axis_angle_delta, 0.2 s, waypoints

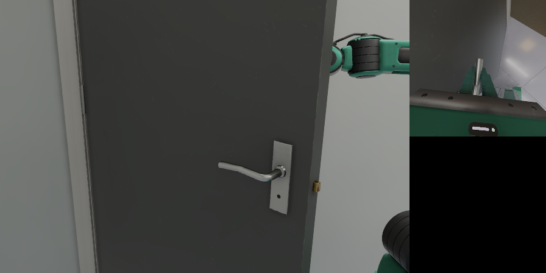R 618 -13 1126, 34 36 -87, -14 -90 -42, 18. Camera 234 914 1496, 51 -80 -31, -84 -54 1

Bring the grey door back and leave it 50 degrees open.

position: 0.3 -6.9 0.0; rotation: -0.04 -0.40 0.91 3.9; gripper: 1.5
